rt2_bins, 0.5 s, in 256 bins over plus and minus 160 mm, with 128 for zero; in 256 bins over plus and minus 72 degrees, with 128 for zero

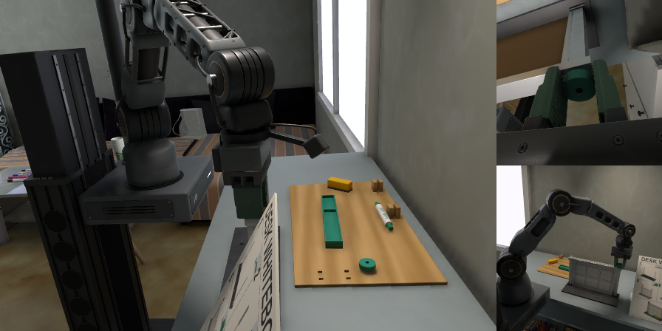R 376 -404 210, 0 0 -100, -9 -100 0, 28. Base. Camera 444 -902 446, -13 94 -33, 99 11 -9

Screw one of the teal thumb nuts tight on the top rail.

0 127 128 128 128 128 123 137 128 128 128
